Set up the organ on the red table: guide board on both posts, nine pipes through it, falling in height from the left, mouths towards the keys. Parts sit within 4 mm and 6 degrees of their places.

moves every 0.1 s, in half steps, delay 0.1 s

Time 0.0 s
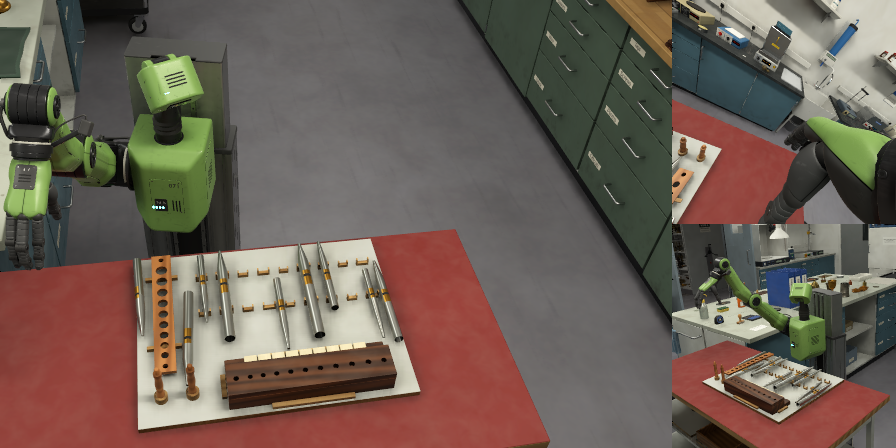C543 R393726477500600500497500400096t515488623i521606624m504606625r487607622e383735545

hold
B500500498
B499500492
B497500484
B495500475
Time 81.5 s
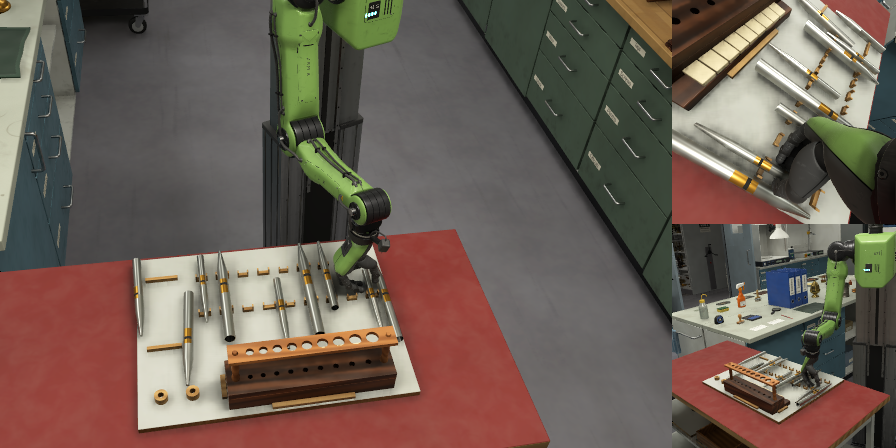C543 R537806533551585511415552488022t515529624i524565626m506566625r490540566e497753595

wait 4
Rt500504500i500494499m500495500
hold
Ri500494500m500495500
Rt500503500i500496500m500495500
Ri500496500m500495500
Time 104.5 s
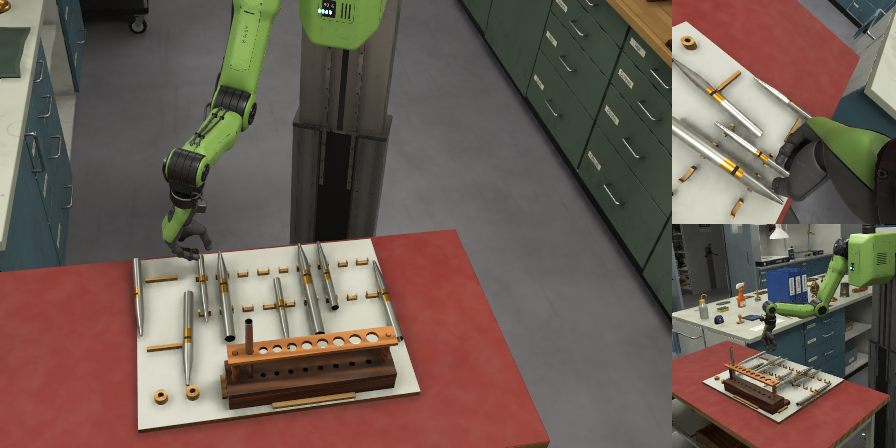C543 R444790538550586513416552482017t515531624i524562625m506563625r490540566e457746608

R502500500
R501500498
hold
R500500500
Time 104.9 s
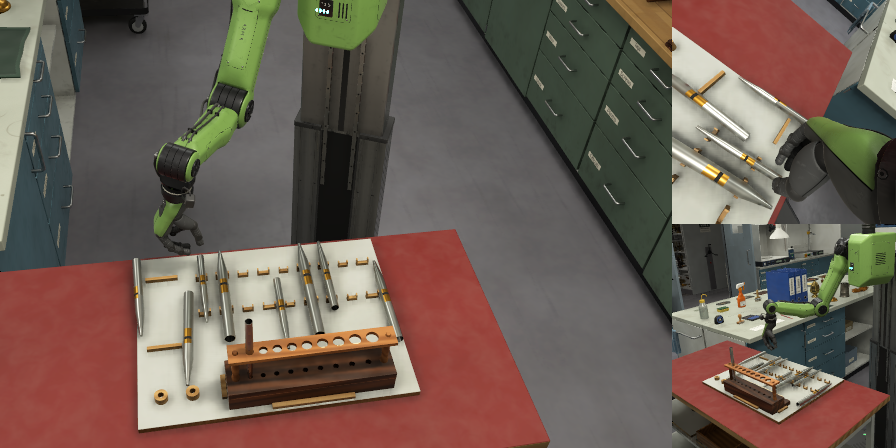C543 R440790540550586512416552485017t515531624i524562625m506563625r490540566e456746610

hold
hold
hold
R501520498t500497500i500504500m500503500
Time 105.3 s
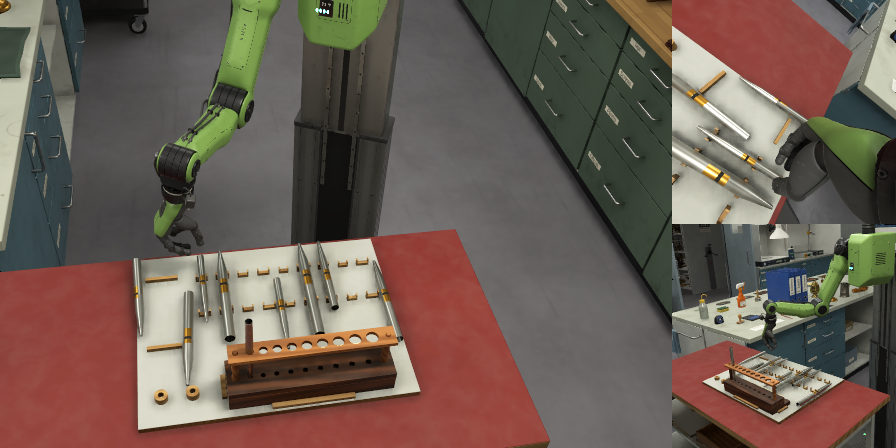C543 R441790540550586512416552484017t515531624i524562625m506563625r490540566e456746610

R503540497500498498500
R503544497
R502532500
R502518500
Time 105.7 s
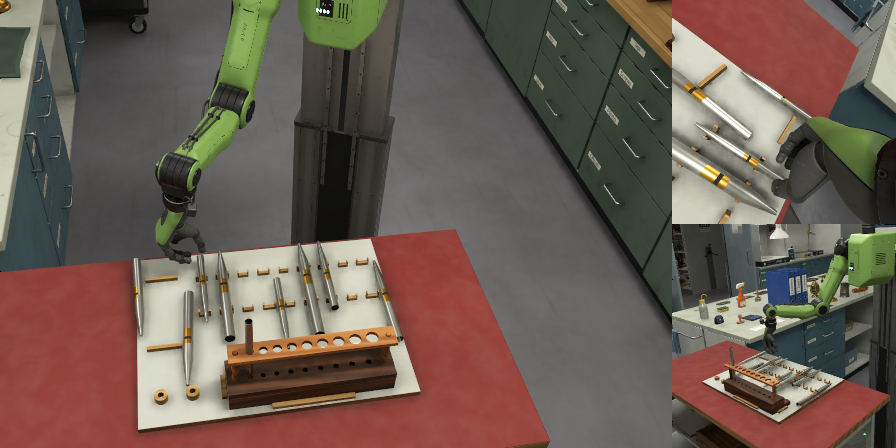C543 R441796539551585512416552484023t515528624i524566625m506566625r490540566e457746610

R502508500
hold
hold
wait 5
R504512501
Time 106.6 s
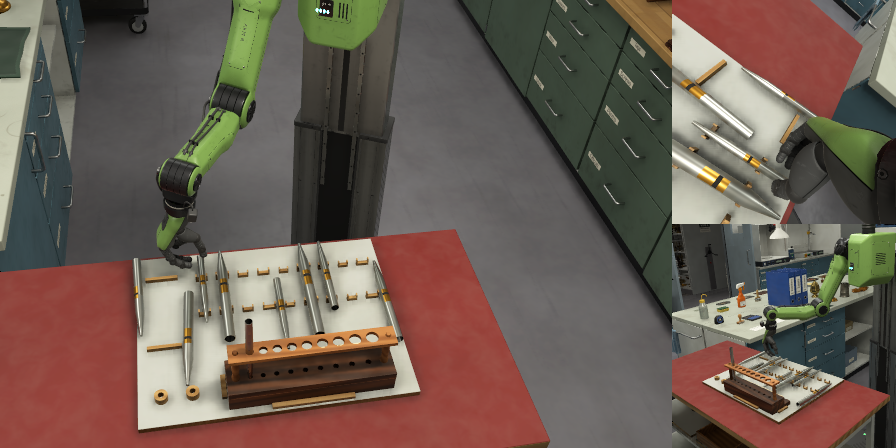C543 R441799539551585512416552484023t515528624i524566625m506566625r490540566e457746610

R508522500501500498500
R509528502
R506526500
R504524501
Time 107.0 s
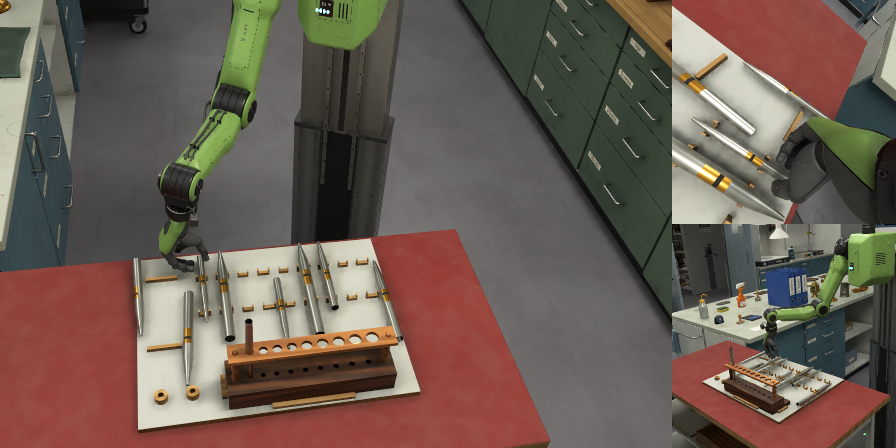C543 R442802539552585513417553484023t515528624i524566625m506566625r490540566e458746610

R504516501
R502508500
hold
R500500500500500500500
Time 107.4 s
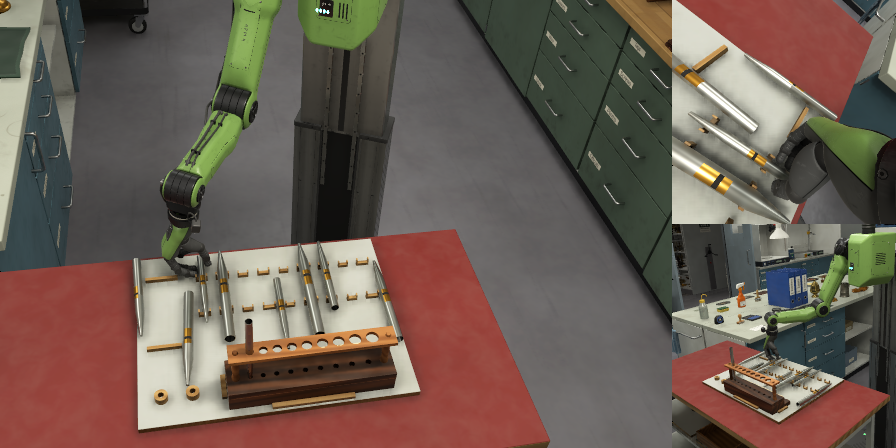C543 R443806540552584512417554484023t515528624i524566625m506566625r490540566e458747610

Ri500500501
Rt500504500i500497501m500496500
Rt500505500i500496500m500495500
Ri500494500m500495500
Rt500504500i500494500m500495500
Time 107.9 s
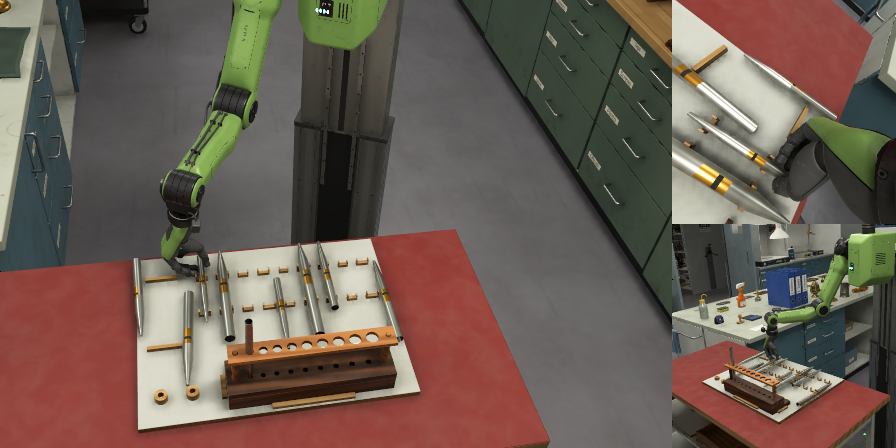C543 R443806540552584512417554484016t515531624i524563626m506562625r490540566e458747610

Rt500504500i500495500m500495500
R500500500t500499500i500499500m500497500
Rt501508498i499496498m500497498r500500499
Rt502516494i498492497m500494496r500500497
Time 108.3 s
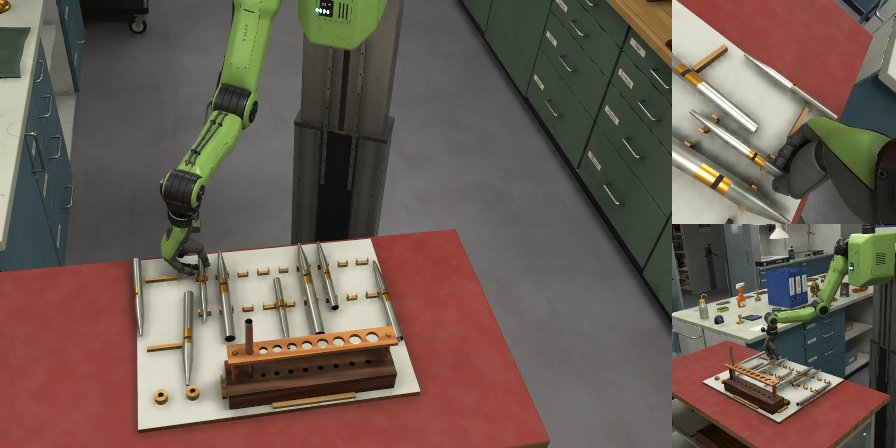C543 R443806540552584512417554484013t515531625i524559626m506559626r490540566e458747610

Rt502523492i498489496m500491495
Rt502521492r500500497
Ri498489496r500500497
Rr500500497
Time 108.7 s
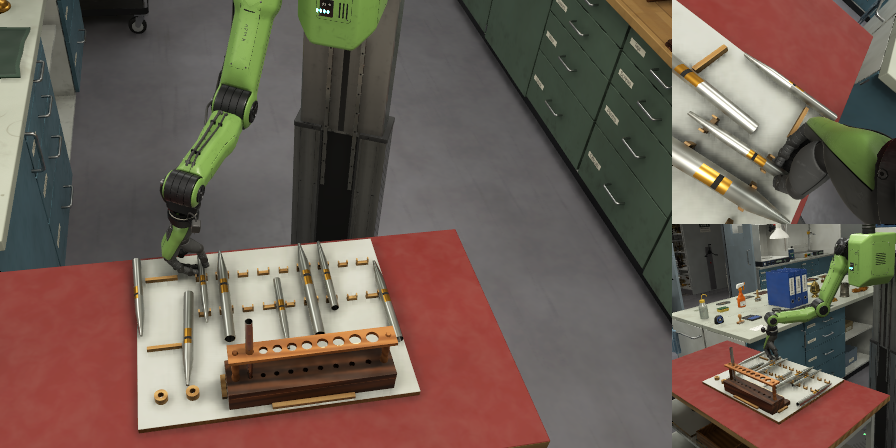C543 R443806540552584512417554484009t515534624i524558625m507558625r490540562e458747610

Rm499490496r500500497
Rr500498501
hold
hold
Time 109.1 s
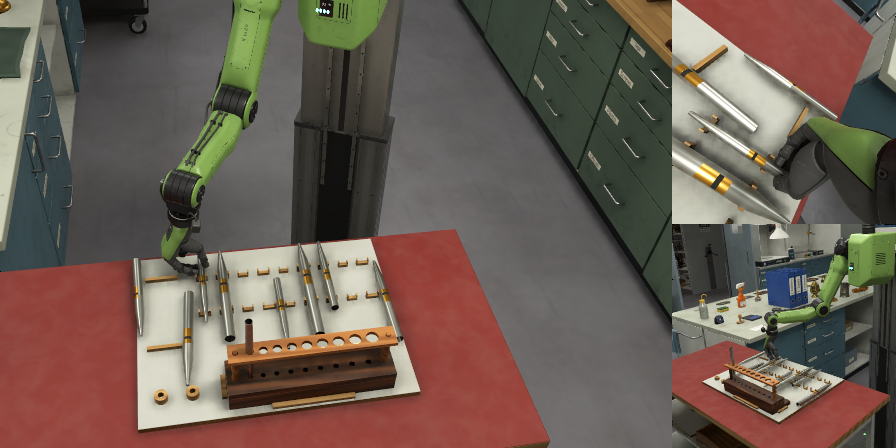C543 R443806540552584512417554484009t515534624i523559625m507558625r490539560e458747610

Rr500498502
hold
Rr500498502
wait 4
R500492500
R500480500
R498468500
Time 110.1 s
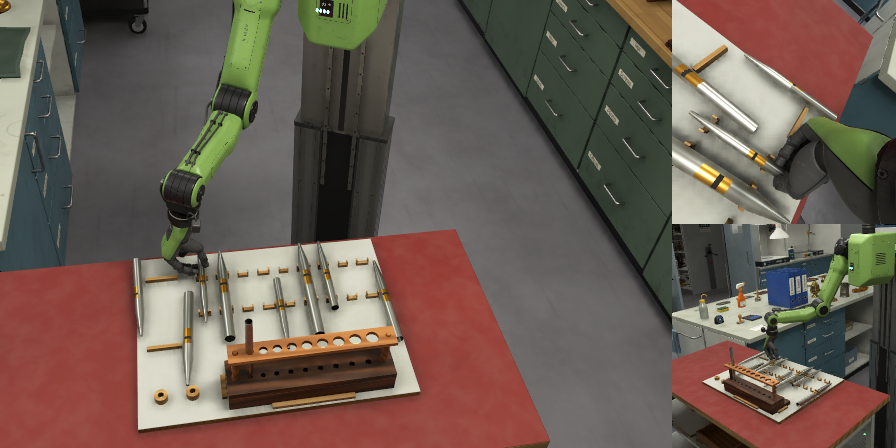C543 R443806540552584512417554484009t515534624i523559625m507558625r490536564e458747610

R498460499
R498460499500500500500
R500466498
R500480500500500500500
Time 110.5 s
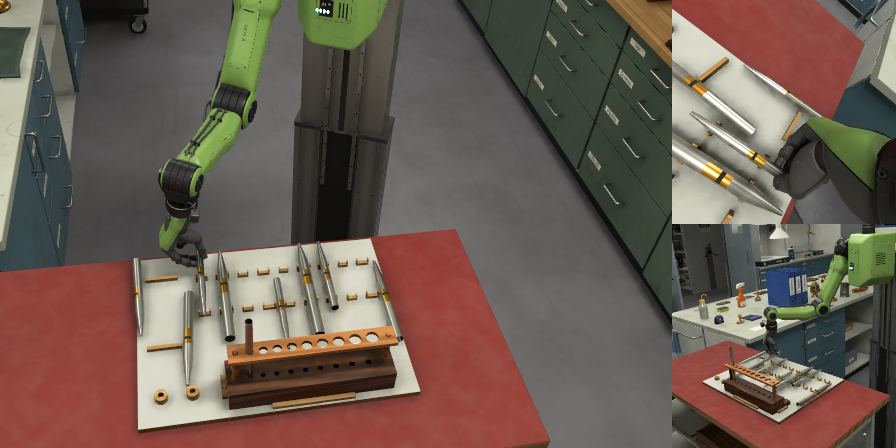C543 R443798539552585512417553484009t515534624i523559625m507558625r490536564e458746610

hold
hold
hold
hold
B500500501
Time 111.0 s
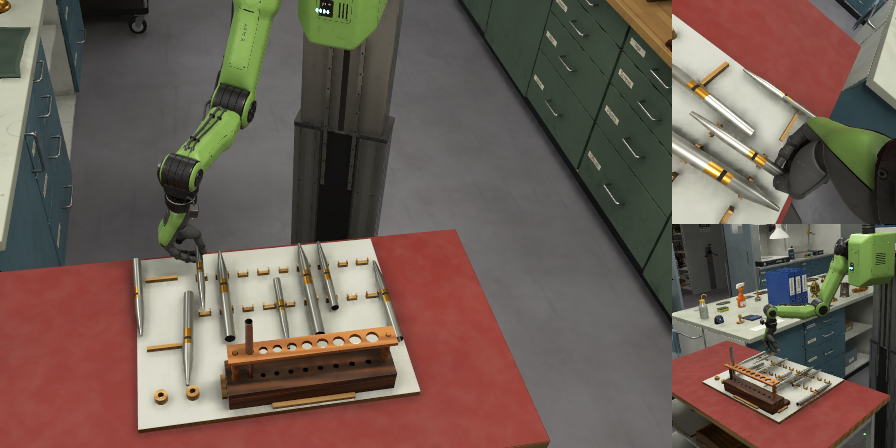C543 R443796540552585512417553484009t515534624i523559625m507558625r490536564e457746610

B500500507
B500500519
R501500498 B500500533
R503500497 B500500546
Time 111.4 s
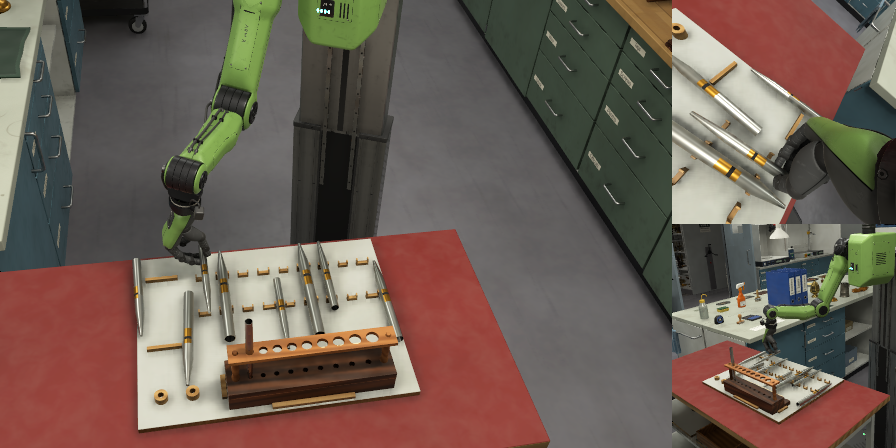C543 R446796537551585514417553481009t515534624i523559625m507558625r490536564e458746608

B500500557
B500500566
B500500572
B500500575
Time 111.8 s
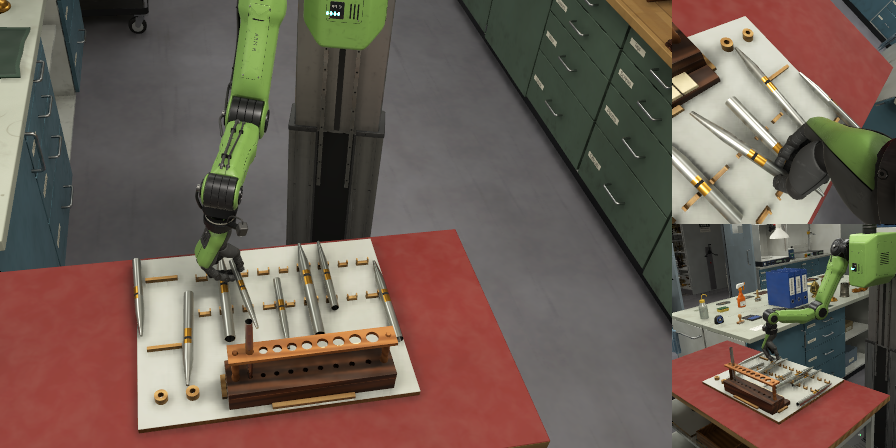C543 R468796526548585523422553467009t515534624i523559625m507558625r490536564e466746599

R502500500 B500500576
B500500576
B500500572
B500500565
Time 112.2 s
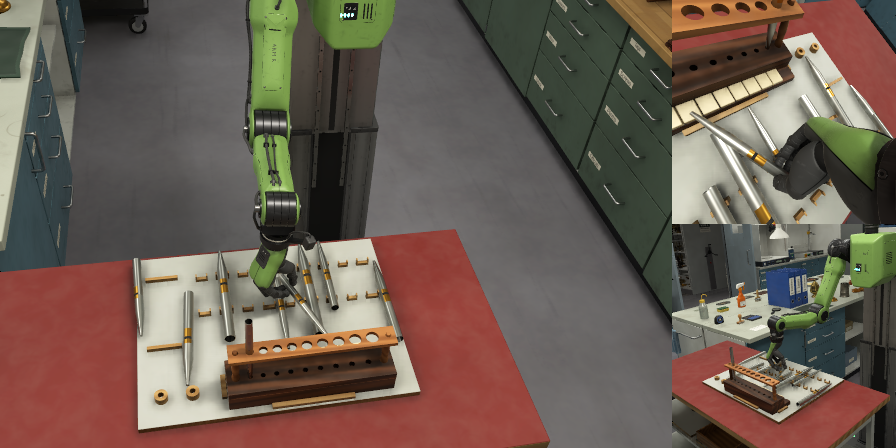C543 R497796517542584533431553451009t515534624i523559625m507558625r490536564e479746588

B500500556
B500500546
B500500534
R498500500 B500500521
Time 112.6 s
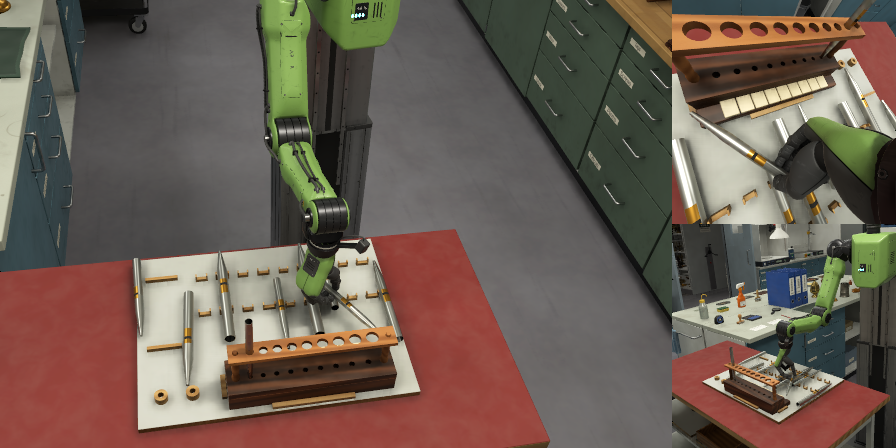C543 R518796516536585539440553441009t515534624i523559625m507558625r490536564e490746582

hold
R498500500
R499498502
hold
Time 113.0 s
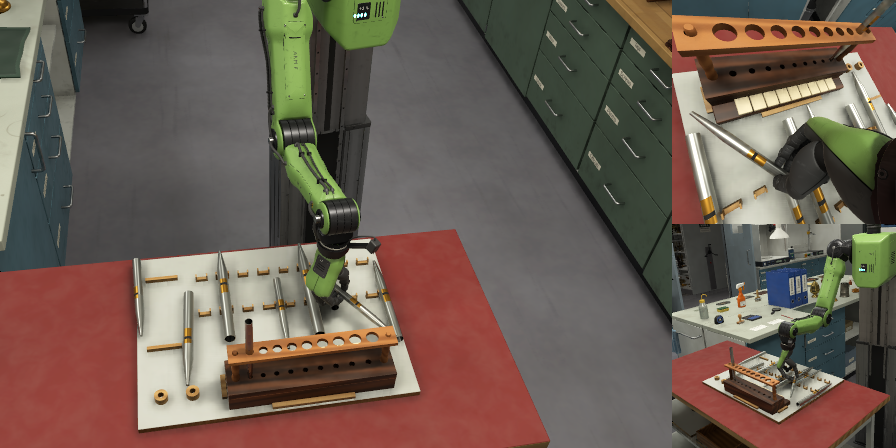C543 R521796516535585540441553439009t515534624i523559625m507558625r490536564e493746581

hold
R502500500
hold
hold
